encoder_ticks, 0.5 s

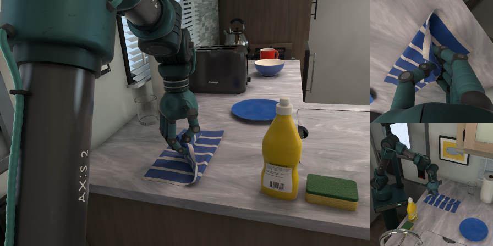R joints -50 22 102 0 56 -125, 353 403 980, 0 0 -100, -100 8 0, 0, tips 0 0 140, 35 1 144, 12 11 147, -12 11 147, -35 1 144. Camera 104 -190 1331, 37 83 -41, 90 -44 -8
1474,2294,3212,2048,2688,625,0,0,0,140,35,1,144,12,11,147,-12,11,147,-35,1,144

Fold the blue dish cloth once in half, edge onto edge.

1426,2297,3257,2050,2639,549,0,0,9,134,35,1,144,12,0,143,-12,0,143,-35,1,144
